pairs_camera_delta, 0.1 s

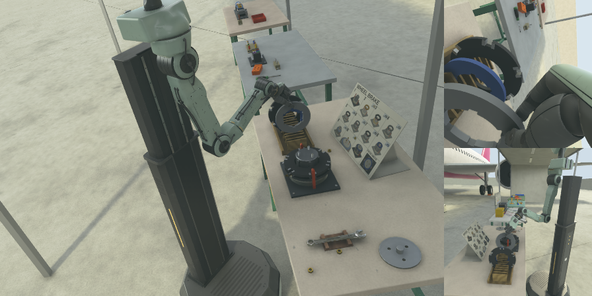R 347 -223 1798, 77 49 41, -5 -59 81, 0, tips 20 44 148, 22 68 150, 8 53 77, -14 50 68. Base. Camera 1156, -19 -81 -56

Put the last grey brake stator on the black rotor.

position x=-4 y=-5 z=-47 rotation rx=+0.8 ry=+5.5 rz=+3.5 thumb thumb_x=+4 thumb_y=+32 thumb_z=-14 index index_x=+6 index_y=-30 index_z=-15 middle middle_x=+0 middle_y=+0 middle_z=+0 ring ring_x=+0 ring_y=+0 ring_z=+0 | base forward=+0 left=+0 turn_left=+0.0
